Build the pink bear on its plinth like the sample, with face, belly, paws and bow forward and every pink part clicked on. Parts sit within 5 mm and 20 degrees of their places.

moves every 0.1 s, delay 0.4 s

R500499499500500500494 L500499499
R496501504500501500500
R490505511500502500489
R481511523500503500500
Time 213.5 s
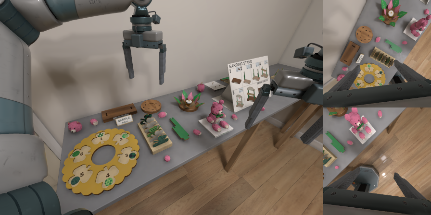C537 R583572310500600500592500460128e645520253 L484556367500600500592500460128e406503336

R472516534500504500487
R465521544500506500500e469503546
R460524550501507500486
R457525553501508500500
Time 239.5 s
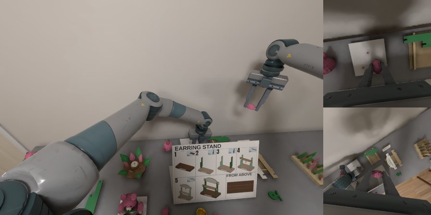C537 R611595371499600500580500440038e622536287 L557684374500600500600500507030e485577351

hold
hold
hold
L499498499
L499489499
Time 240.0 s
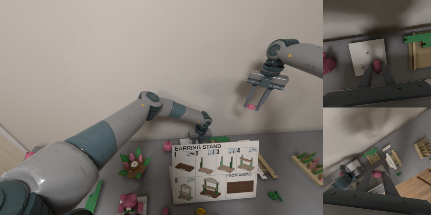C537 R611595371499600500580500440038e622535286 L557684374500600500600500507041e485577351

L499477499
L498459499
L495445499500501500505
L482439501500506500500
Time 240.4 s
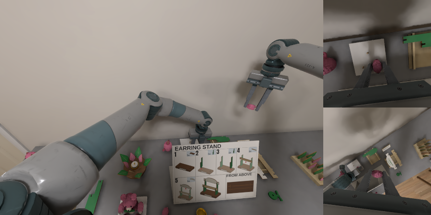C537 R611595371499600500580500440038e622535286 L557683374500600500600500507041e485576351

Re495503504 L465442502500511500511e462458514
L446458504500517500500e448467515
L432473505499522500510e437475513
L424486505499524501500
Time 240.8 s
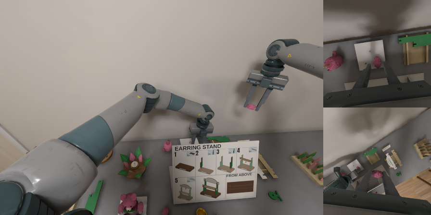C537 R611595371499600500580500440038e622535286 L557670374500600500600500506046e482569353

L423491505499525501510
L429494504499523501500
L437499504499521500500
L453512502500515500500
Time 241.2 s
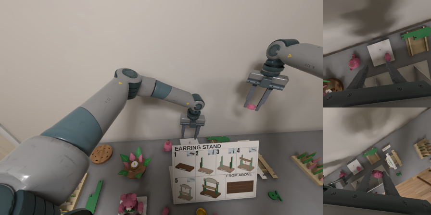C537 R611595371499600500580500440038e622535286 L539656376500600501599500486066e465555358

L469524501500510501500
L484528500500505501500
L494523500
L499514499
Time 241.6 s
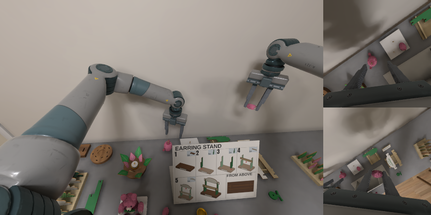C537 R611595371500600500580500440038e622535286 L516654378501600500592499460076e442552360

hold
hold
hold
L500500499
